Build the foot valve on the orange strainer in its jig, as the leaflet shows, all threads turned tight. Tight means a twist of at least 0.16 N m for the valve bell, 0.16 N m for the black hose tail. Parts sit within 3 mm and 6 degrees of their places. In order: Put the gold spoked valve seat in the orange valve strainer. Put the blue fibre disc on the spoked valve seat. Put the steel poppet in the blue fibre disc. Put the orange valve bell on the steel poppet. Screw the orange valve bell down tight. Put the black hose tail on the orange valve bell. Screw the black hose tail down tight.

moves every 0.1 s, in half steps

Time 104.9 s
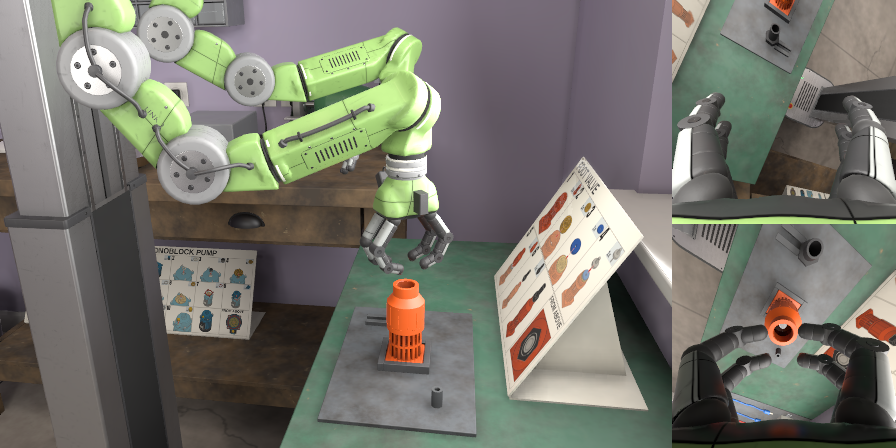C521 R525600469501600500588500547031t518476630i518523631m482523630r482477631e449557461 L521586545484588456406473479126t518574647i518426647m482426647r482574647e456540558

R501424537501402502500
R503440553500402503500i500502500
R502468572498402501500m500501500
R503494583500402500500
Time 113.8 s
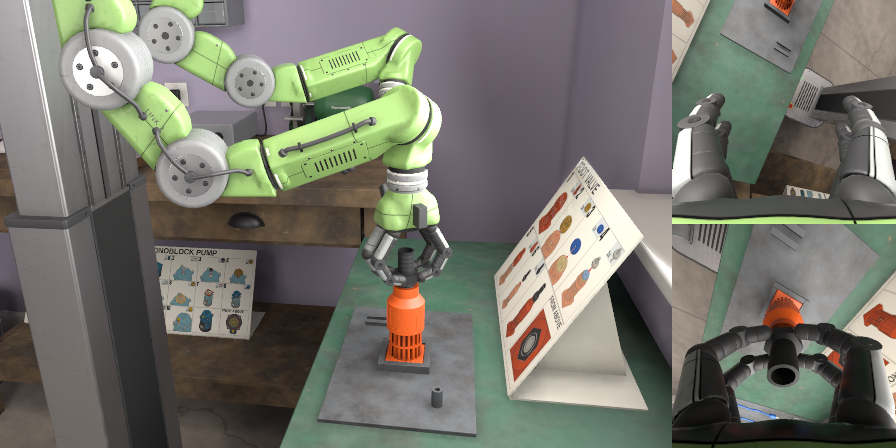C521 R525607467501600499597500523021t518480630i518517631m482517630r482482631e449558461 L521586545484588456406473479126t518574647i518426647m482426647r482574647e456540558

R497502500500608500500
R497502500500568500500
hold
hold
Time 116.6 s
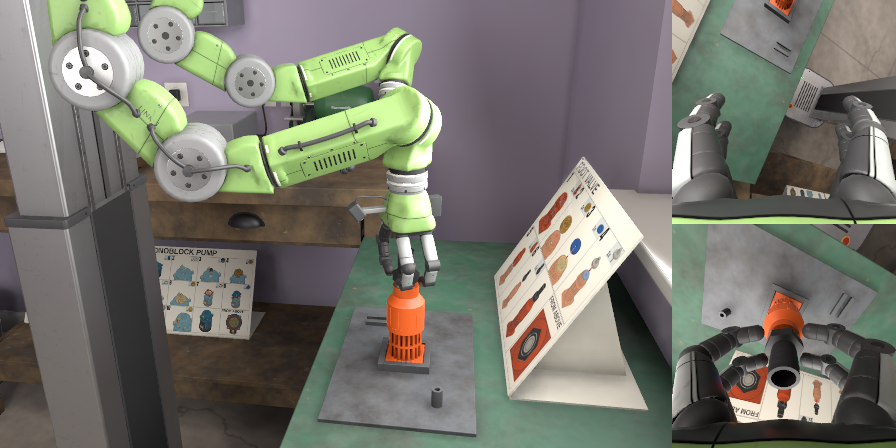C521 R525608467500600500466500594036t518473630i518526631m482526631r482473631e448556461 L522586545484588456406473479126t518574647i518426647m482426647r482574647e456540558

R499498498500384500500
R499498498500386500500
R499498498499386498500
R497498500499384498500
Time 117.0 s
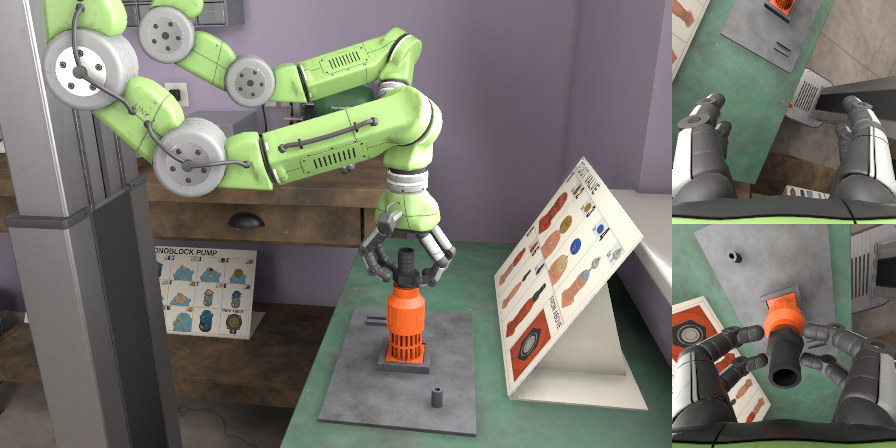C521 R525607467500600500406500534036t518473630i518526631m482526631r482473631e448554461 L522586545484588456406473479126t518574647i518426647m482426647r482574647e456540558

R497500500500384500500
R498500501500386500500
R497500500500386500500
R497498500500386500500
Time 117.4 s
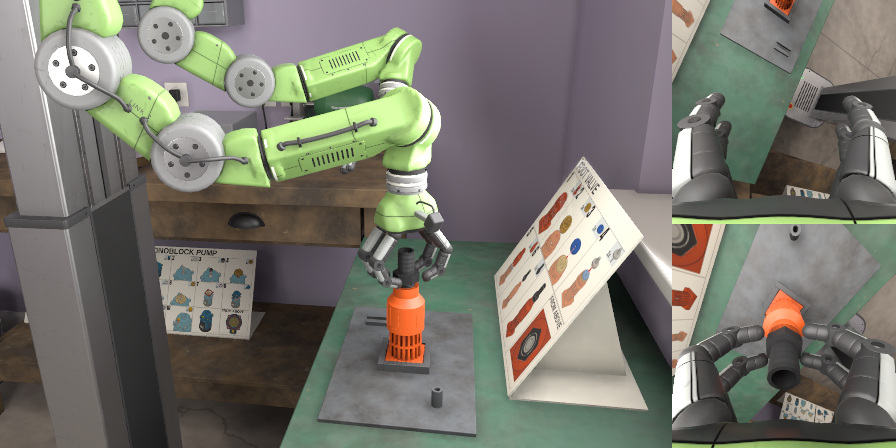C521 R525608467500600500409500459036t518473630i518526631m482526631r482473631e448552461 L521586545484588456406473479126t518574647i518426647m482426647r482574647e456540558

R499498498500384500500
R497500500500386500500
R497498500500384500500
R497498500500384500500
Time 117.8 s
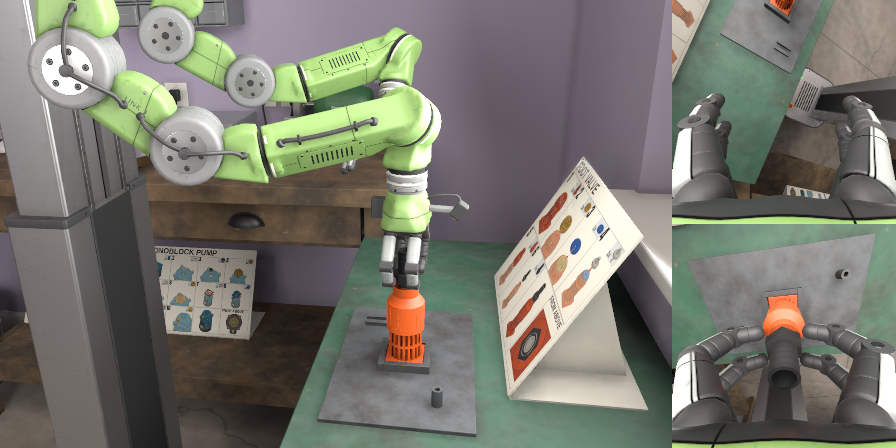C521 R525608467500600500484500401036t518473630i518526631m482526631r482473631e448550460 L522586545484588456406473479126t518574647i518426647m482426647r482574647e456540558

R499498498500392500500
R500498500500434500500
hold
R497500500
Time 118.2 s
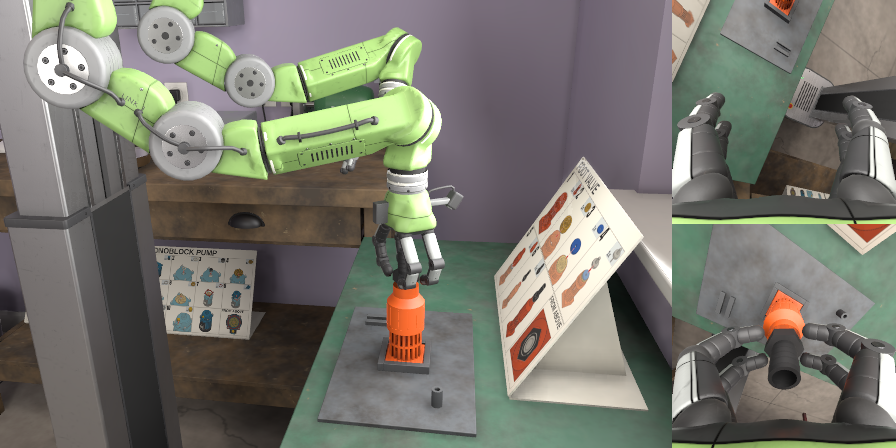C521 R525608467500600500535500406036t518473630i518526631m482526631r482473631e448548461 L521586545484588456406473479126t518574647i518426647m482426647r482574647e456540558

hold
R497498500500500500500
hold
Rt501507501i500494500m500494500r500506500
Ri500489500m500490500r500511500
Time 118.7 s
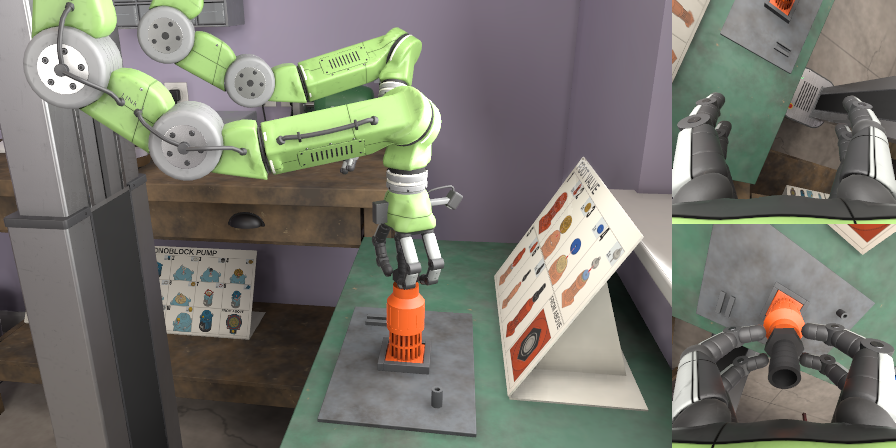C521 R525608467500600500535500406031t518477631i518524631m482523631r482476631e448548461 L522586545484588456406473479126t518574647i518426647m482426647r482574647e456540558

R499498498i500495500m500495500r500506500
R499496498500502500500t500502500i500495500m500495500r500506500
R497496500i500497500m500497500
R497496500t500502500r500501500
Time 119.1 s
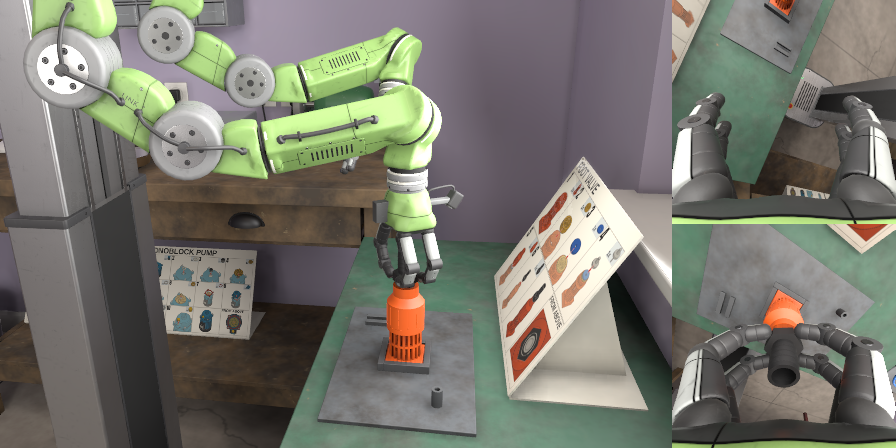C521 R525607467500600500534500406021t519481631i518518631m482518631r482482632e448548461 L522586545484588456406473479126t518574647i518426647m482426647r482574647e456540558

R497496500500528500500t500503500i500499500m500500499r500500499
R497498500500574500500t500501499i500496498m500496498r500505497
R497498500499606498500t500504497i500490495m500490495r500511495
R499498498499616498500t500507495i500485492m500484492r500515492
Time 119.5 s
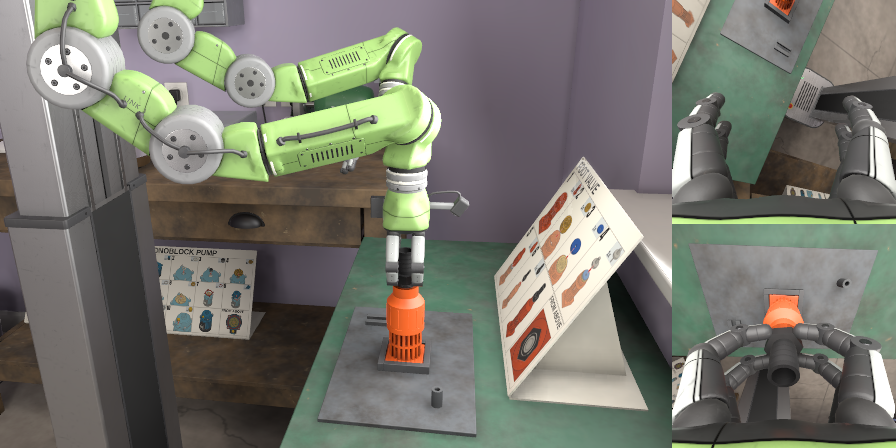C521 R524607467500600499476499403019t519481631i518517631m482517631r482482631e448550461 L522586545484588456406473479126t518574647i518426647m482426647r482574647e456540558

R499498498502616499500t500509495i500485491m500484491r500516492
R497498500502616499500
R497498500499618498500
R500498500499618498500
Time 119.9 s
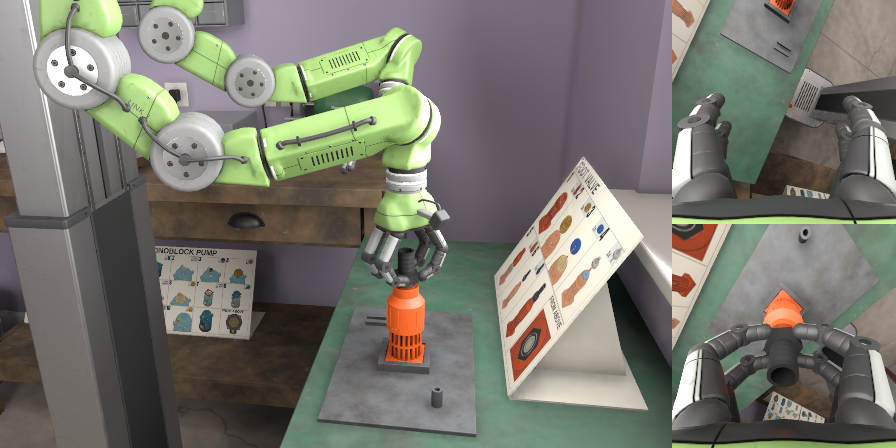C521 R524607467500600500415500448019t519481631i518517631m482517631r482482631e448552460 L522586545484588456406473479126t518574647i518426647m482426647r482574647e456540558

R499498498500618500500m500485492
R497498500500616500500
R497498500500616500500
R499498498500616500500
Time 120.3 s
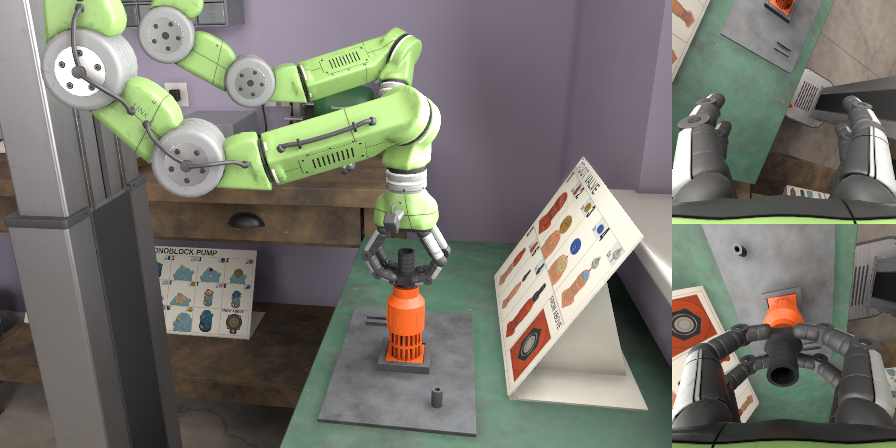C521 R524607467500600500410500543019t519482631i518517631m482517631r482482631e448554460 L522586545484588456406473479126t518574647i518426647m482426647r482574647e456540558

R499498498500618500500
R497498500500618500500
R497498500500616500500t499508495i500486492r500515493
R497498500500618500500
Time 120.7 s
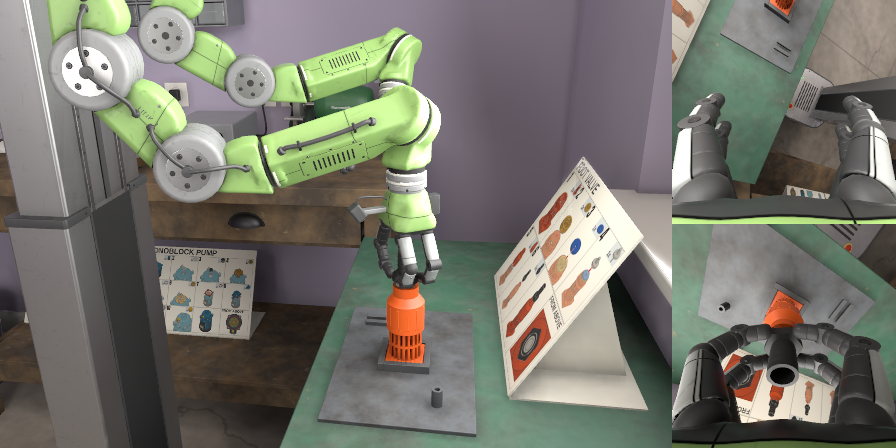C521 R524607467500600500478500597019t518481631i518517631m482517631r482482631e448556460 L522586545484588456406473479126t518574647i518426647m482426647r482574647e456540558

R499498498500616500500
R497498500500616500500
R497498500500616500500
R497500500500618500500
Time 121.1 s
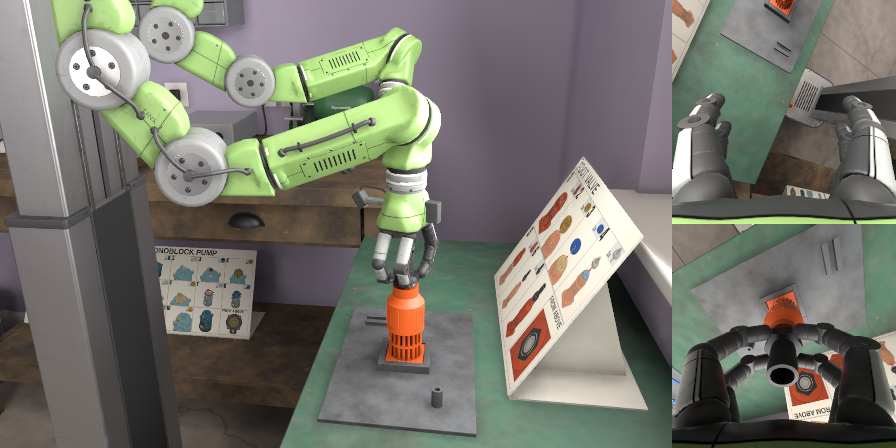C521 R525607467500600500561500579020t518481631i518517631m482517631r482482631e448558461 L522586545484588456406473479126t518574647i518426647m482426647r482574647e456540558

R497498500500618500500
R497498500500616500500
R497500500502616499500
R497500500502616499500
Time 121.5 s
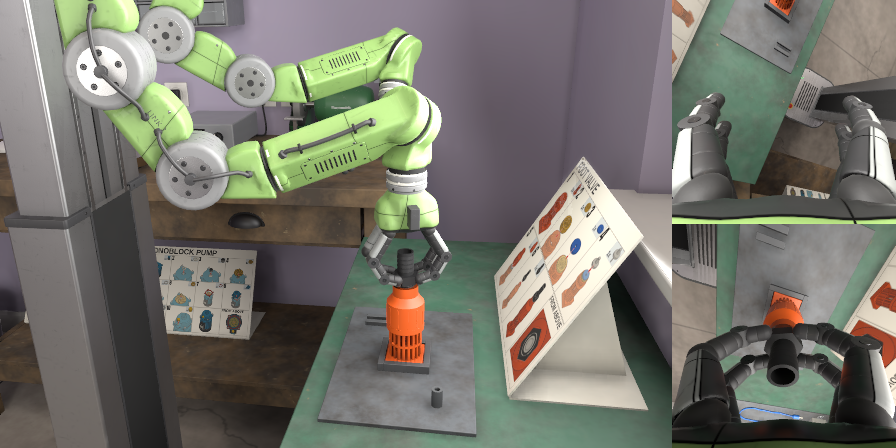C521 R525608467500600500600500502020t518481631i518517631m482517631r482482631e449559461 L522586545484588456406473479126t518574647i518426647m482426647r482574647e456540558

R497498500500590500500
R497498500500544500500
hold
Rt501506496i500490494m500490495r500510495
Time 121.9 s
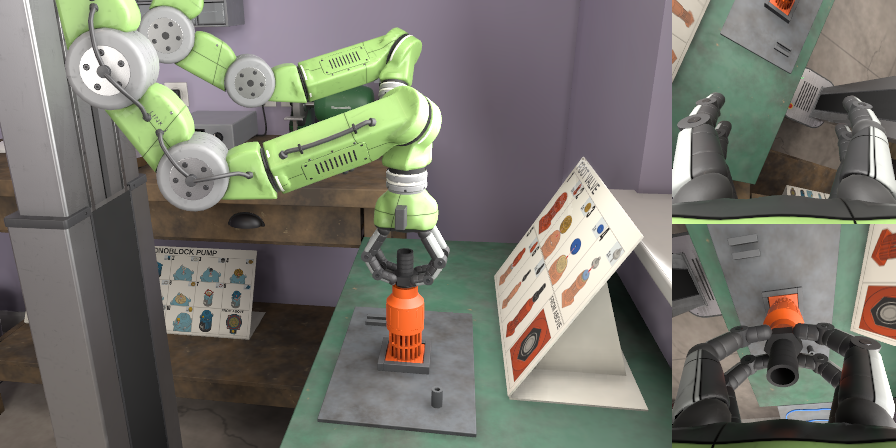C521 R524608467500600500596500472020t518481631i518517631m482517631r482482631e449559461 L522586545484588456406473479126t518574647i518426647m482426647r482574647e456540558

hold
hold
Rt500504498i500492496m500492497r500508497
R499498498500502500500t500501500i500497499m500497499r500503499
Rt500499500i500501500m500501500r500499500
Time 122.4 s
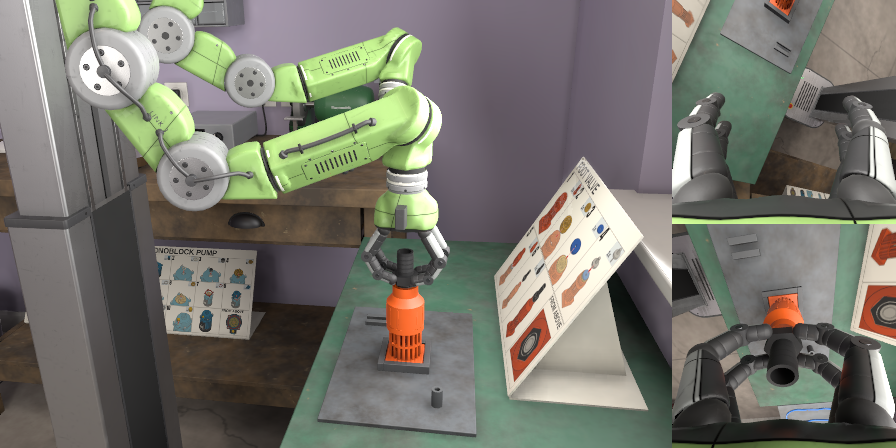C521 R525607467500600499596500471019t519481631i518517631m482517631r482482631e449559461 L522586545484588456406473479126t518574647i518426647m482426647r482574647e456540558

Rt500498500i500502500
R497498500500502500500t500497500i500503500m500502500r500498500
R497498500500494500500t500497500i500503500m500503500r500497500
R497500500500452500500t500495500i500507500m500507500r500494500
